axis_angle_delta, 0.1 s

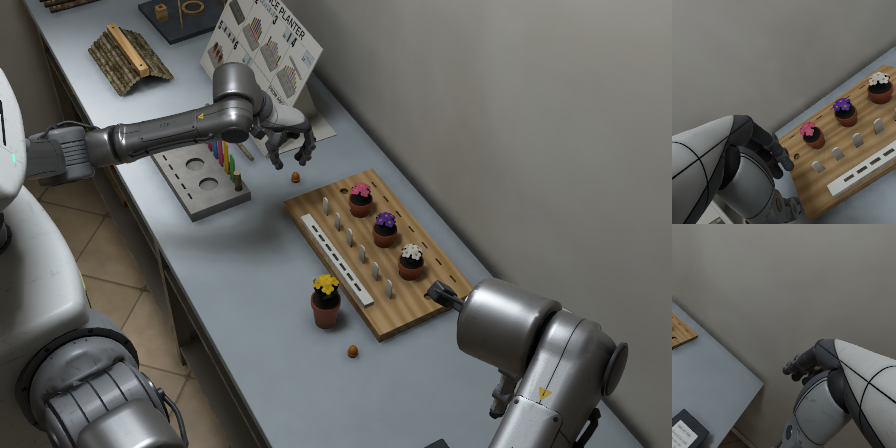R 496 -459 515, 0 0 -100, 100 0 0, 104, tips 9 -10 133, 25 112 135, 7 113 135, -11 113 131. L 682 296 191, -4 0 -100, -99 14 4, 31, tips 15 -27 134, 26 -74 135, 7 -74 135, -11 -43 71. Base. Camera -15 -723 1327, 43 53 -73, 79 -61 2

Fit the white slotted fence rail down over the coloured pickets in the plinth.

right position: 0.0 0.0 0.0; rotation: 0.34 -0.91 -0.24 0.1
left position: 0.3 -5.4 -0.6; rotation: 0.17 0.87 -0.47 0.6; gripper: 3.1; thumb: 0.0 0.0 0.0; index: 0.0 0.0 0.0; middle: 0.0 -0.1 0.0; ring: 0.0 0.0 0.0
base: 0.0 0.0 0.0
